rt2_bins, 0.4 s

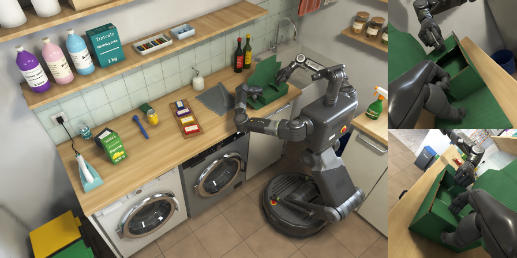R 520 -207 69, 11 29 -95, 4 95 29, 47, tips 15 15 125, 23 78 125, 6 78 125, -10 41 62, -21 40 57. L 527 -5 35, -2 -32 -95, 1 95 -33, 20, tips 15 -6 125, 21 -43 63, 5 -40 64, -10 -37 59, -22 -38 55. Base. Camera -590 1220 1401, 61 -35 -72, -56 -82 -8

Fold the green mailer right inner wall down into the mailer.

0 128 126 127 128 128 128 183 129 129 127 128 126 128 128 126 127 128 128 128 128 128 128 128 128 128 128 128 128 202 128 128 128 128 128 129 128 128 128 128 128 128 128 128 128 128 128 128
